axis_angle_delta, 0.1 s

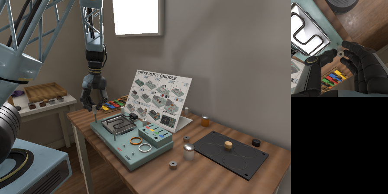R 558 96 140, -6 13 -99, -33 93 15, 16, tips 0 -18 175, 30 15 176, 0 21 179, -30 13 177. Base. Camera -105 -478 484, 87 36 -34, 38 -93 -3

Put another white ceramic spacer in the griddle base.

position: 0.0 0.0 -2.8; gripper: 0.1; thumb: 0.0 0.7 -0.3; index: 0.0 -0.1 0.0; middle: 0.0 -1.1 -0.3; ring: 0.0 0.0 0.0
base: 0.0 0.0 0.0
